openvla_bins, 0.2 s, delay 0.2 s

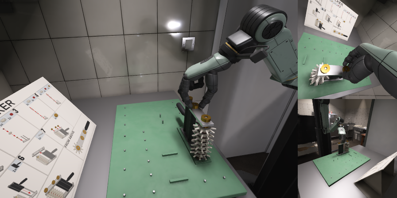R 157 13 468, 3 89 46, -93 -15 34, 19, tips 17 36 148, 32 72 150, 8 76 150, -13 52 68. Base. Camera 422, -4 -89 -46

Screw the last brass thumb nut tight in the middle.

128 128 128 128 128 128 67 129 127 128 127 132 127 128 127 128 128 126 134 128 128 128
